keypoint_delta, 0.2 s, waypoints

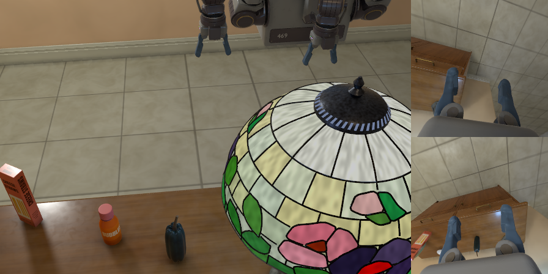R 15 654 1097, 0 100 0, 99 0 10, 72. L 338 707 1130, 0 100 0, 99 0 10, 72. Base. Camera 983, -1 67 74, 100 1 0

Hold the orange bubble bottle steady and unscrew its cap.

hold
